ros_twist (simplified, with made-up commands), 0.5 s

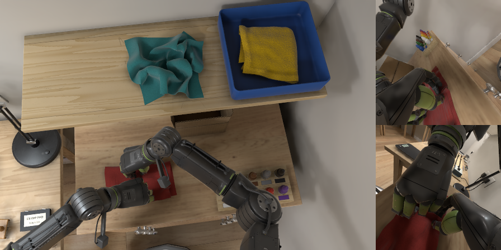R 492 -42 16, -9 1 -100, 7 100 0, 9, tips 16 33 125, 24 56 126, 6 58 125, -10 40 66, -21 39 60. L 420 -36 17, 20 -3 -98, 7 100 -2, 12, tips 15 -35 124, 23 -71 125, 7 -54 126, -10 -40 66, -21 -39 59. Base. Camera 277 -144 1044, 31 -8 -95, -22 -98 1

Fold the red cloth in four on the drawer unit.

right_twist: {linear: {x: 0.000, y: 0.000, z: 0.000}, angular: {x: 0.00, y: 0.00, z: 0.00}}
right_gripper: {position: 0.000}
right_thumb: {thumb_x: 0.000, thumb_y: 0.015, thumb_z: -0.004}
right_index: {index_x: -0.002, index_y: -0.010, index_z: -0.002}
right_middle: {middle_x: 0.000, middle_y: -0.007, middle_z: -0.003}
right_ring: {ring_x: 0.000, ring_y: 0.000, ring_z: 0.000}
right_little: {little_x: 0.000, little_y: 0.000, little_z: 0.000}
left_twist: {linear: {x: 0.000, y: 0.000, z: 0.000}, angular: {x: 0.00, y: 0.00, z: 0.00}}
left_gripper: {position: 0.000}
left_thumb: {thumb_x: 0.000, thumb_y: -0.011, thumb_z: 0.002}
left_index: {index_x: 0.000, index_y: 0.000, index_z: 0.000}
left_middle: {middle_x: -0.001, middle_y: 0.001, middle_z: -0.001}
left_ring: {ring_x: 0.000, ring_y: 0.000, ring_z: 0.000}
left_little: {little_x: 0.000, little_y: 0.000, little_z: 0.000}
cmd_vel: {linear: {x: 0.000, y: 0.000}, angular: {z: 0.000}}
